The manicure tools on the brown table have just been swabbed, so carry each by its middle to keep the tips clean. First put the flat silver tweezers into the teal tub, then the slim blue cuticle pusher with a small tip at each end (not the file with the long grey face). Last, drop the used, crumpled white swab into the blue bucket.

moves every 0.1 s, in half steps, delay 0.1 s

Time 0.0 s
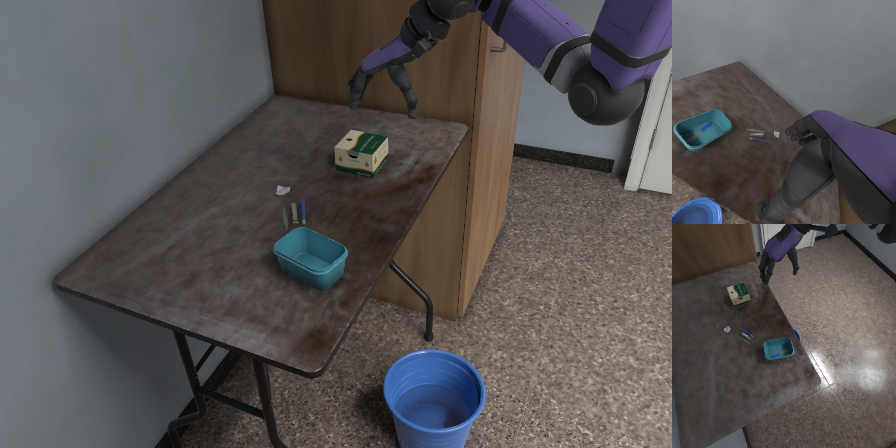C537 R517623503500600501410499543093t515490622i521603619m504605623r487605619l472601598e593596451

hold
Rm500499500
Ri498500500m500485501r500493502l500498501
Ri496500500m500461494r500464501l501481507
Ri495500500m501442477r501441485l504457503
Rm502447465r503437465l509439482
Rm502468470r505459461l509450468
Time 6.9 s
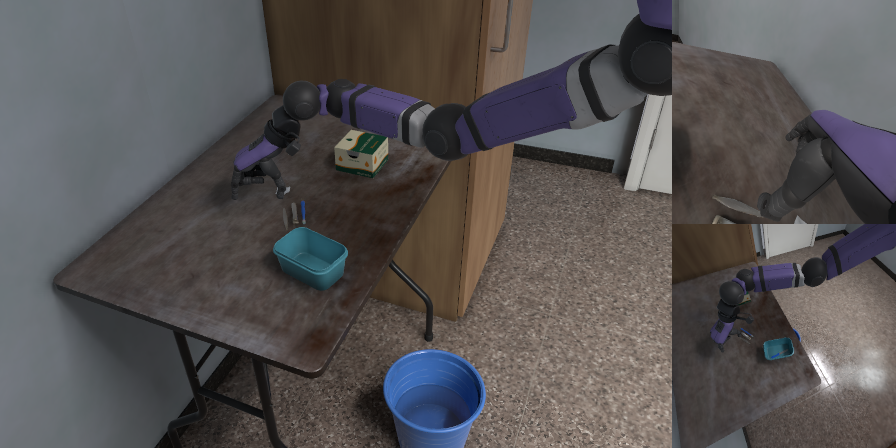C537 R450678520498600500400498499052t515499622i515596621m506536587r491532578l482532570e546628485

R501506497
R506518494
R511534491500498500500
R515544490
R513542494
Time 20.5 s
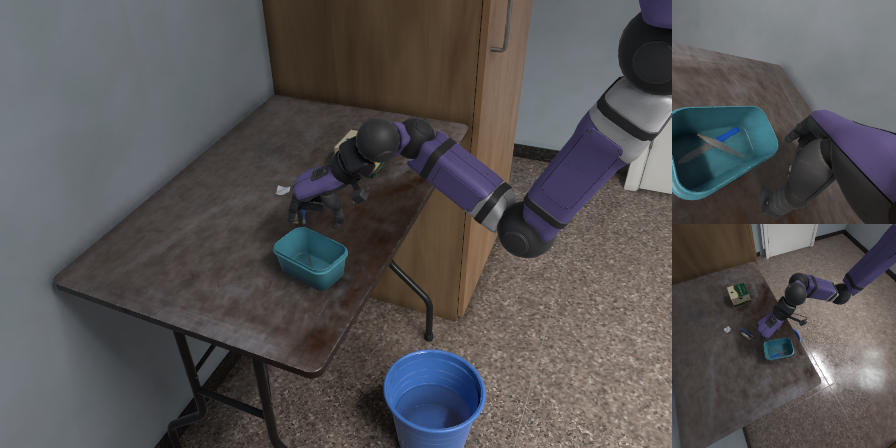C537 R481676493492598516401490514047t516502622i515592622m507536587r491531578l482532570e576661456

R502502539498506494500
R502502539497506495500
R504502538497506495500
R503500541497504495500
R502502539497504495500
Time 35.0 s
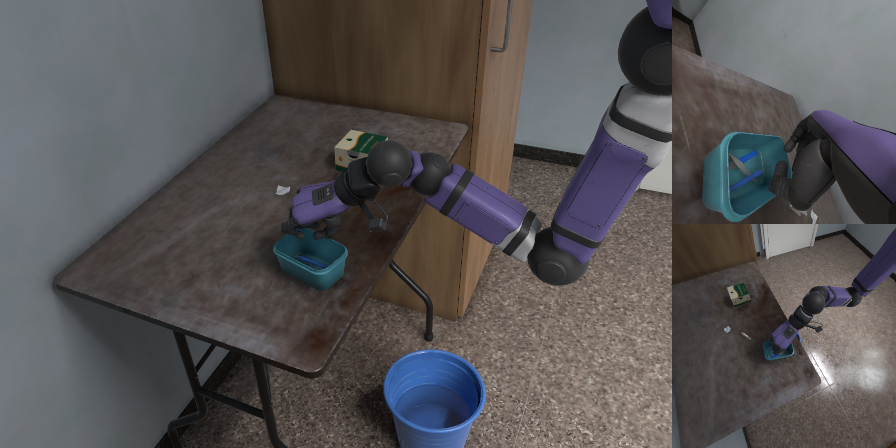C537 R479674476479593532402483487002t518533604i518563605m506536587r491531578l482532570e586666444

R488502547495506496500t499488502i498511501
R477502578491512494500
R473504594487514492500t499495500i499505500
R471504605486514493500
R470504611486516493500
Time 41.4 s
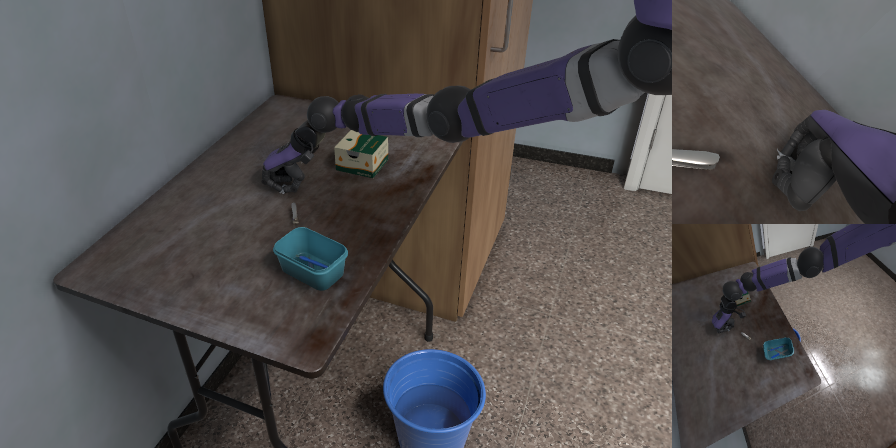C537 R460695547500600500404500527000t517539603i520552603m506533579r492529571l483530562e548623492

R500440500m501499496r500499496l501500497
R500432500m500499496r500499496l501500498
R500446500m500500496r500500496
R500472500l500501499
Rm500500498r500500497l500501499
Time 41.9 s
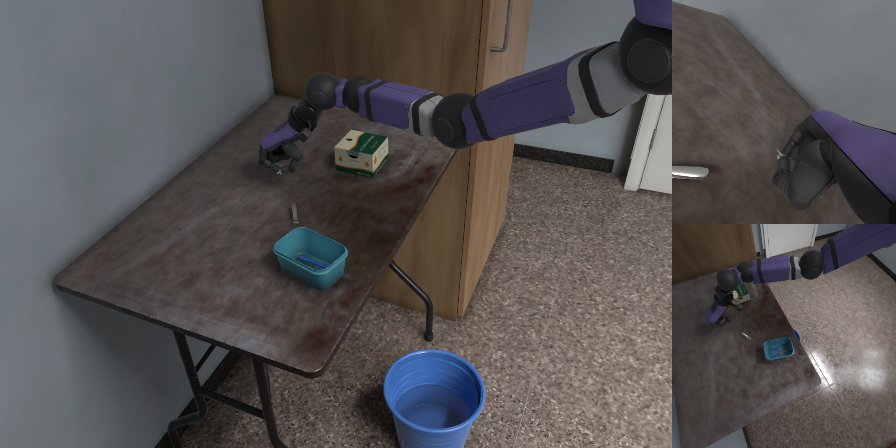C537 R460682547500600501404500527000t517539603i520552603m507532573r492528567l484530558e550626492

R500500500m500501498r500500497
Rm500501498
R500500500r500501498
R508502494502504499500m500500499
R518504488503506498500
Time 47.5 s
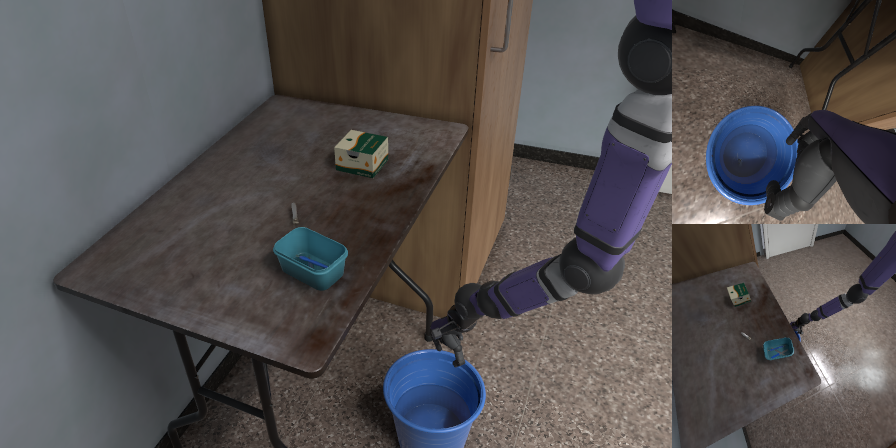C537 R552784494511597476459526588034t515511614i515584614m506535583r492530575l482531566e598668440

R500490500r500501503l500501504
R500484500t500500499l500501504
R500472500
R500458500
R502452499
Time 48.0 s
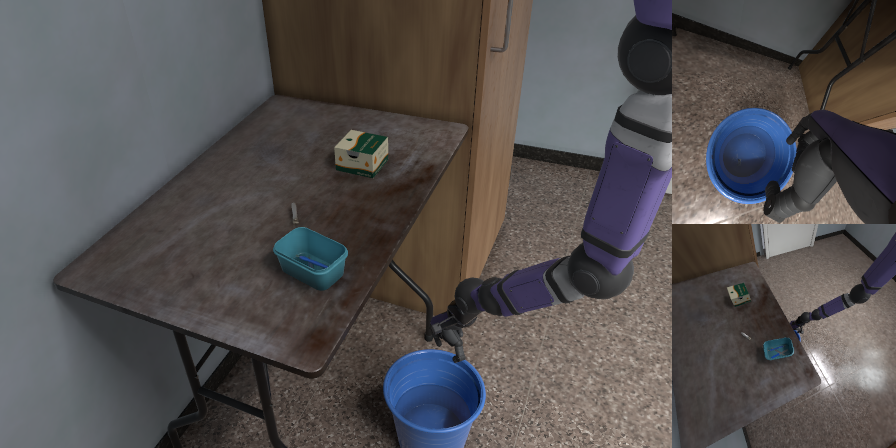C537 R552780494511597476460526588035t515510613i515584614m506536587r492531579l482532570e601668437

R500450500
R498456501
R500466500
R500482500
R500494500
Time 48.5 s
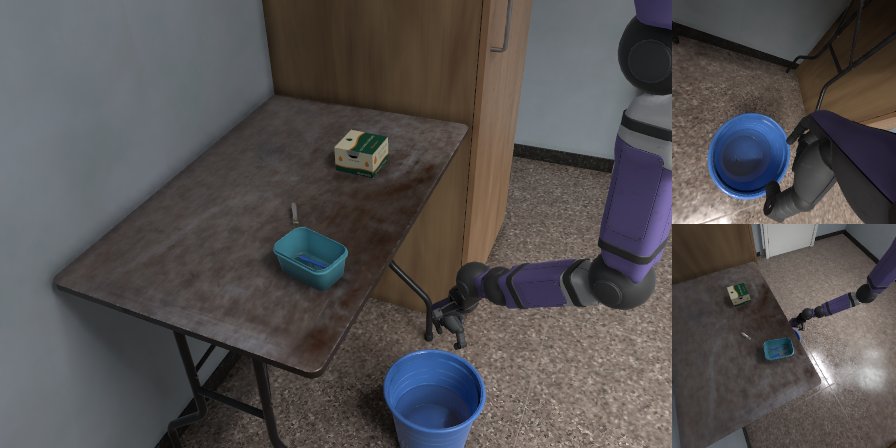C537 R552769494511597476459526588035t515510613i515584614m506536587r492532579l482533570e607668430

hold
hold
hold
hold
hold
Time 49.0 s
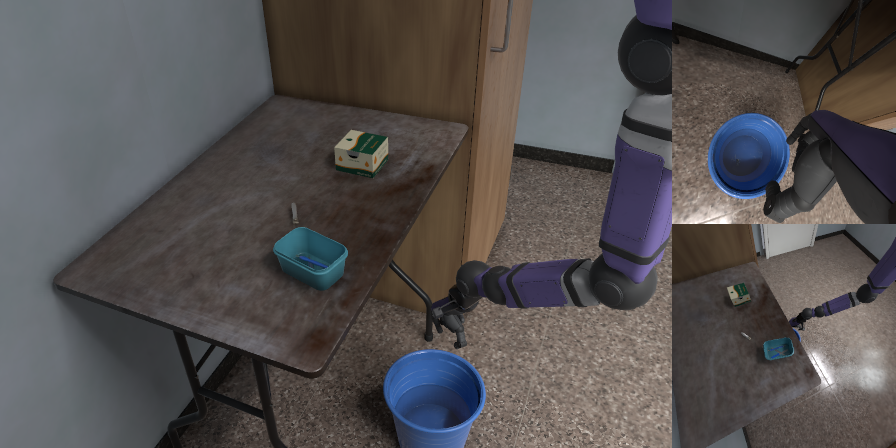C537 R552769494511597476459526588035t515510613i515584614m506536587r492532579l482533570e607668430

hold
hold
hold
hold
hold
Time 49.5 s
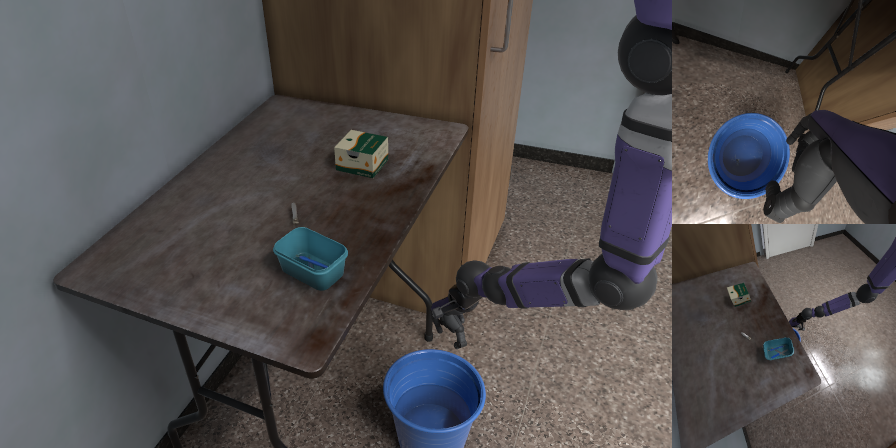C537 R552769494511597476459526588035t515510613i515584614m506536587r492532579l482533570e607668430

done
